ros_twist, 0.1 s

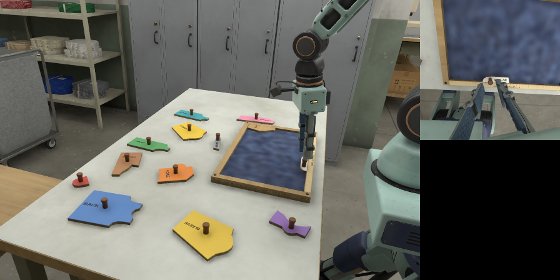R 251 -115 930, -11 -4 -99, 34 -94 0, 32. Base. Camera 249 699 1335, 29 -84 -45, -94 -34 2

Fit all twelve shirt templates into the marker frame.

twist: {linear: {x: 0.136, y: 0.112, z: 0.017}, angular: {x: 0.00, y: 0.03, z: -0.60}}
gripper: {position: 0.032}
cmd_vel: {linear: {x: 0.000, y: 0.000}, angular: {z: 0.00}}
